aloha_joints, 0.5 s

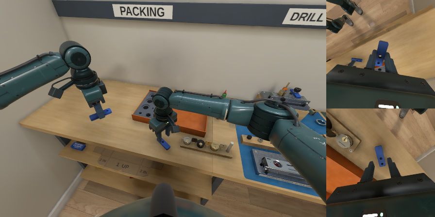R joints 74 11 -89 77 75 -85 25, 481 -1 59, -1 -1 -100, -66 75 0, 38. L joints 79 47 -70 100 84 -103 -4, 475 232 207, 0 0 -100, 81 59 0, 23. Torso joints 460. Base. Head 0 41. Camera 114 0 546, 75 0 -66, 0 -100 0
[1.377, 0.826, -1.216, 1.738, 1.471, -1.797, -0.064, 0.21, 1.291, 0.184, -1.551, 1.338, 1.317, -1.487, 0.439, 0.34, 0.460, 0.000, 0.000, 0.000, 0.001, 0.722]

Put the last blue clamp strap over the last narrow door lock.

[1.378, 0.826, -1.215, 1.738, 1.472, -1.798, -0.064, 0.12, 1.264, 0.181, -1.561, 1.319, 1.296, -1.459, 0.439, 0.34, 0.460, 0.000, 0.000, 0.000, -0.001, 0.719]
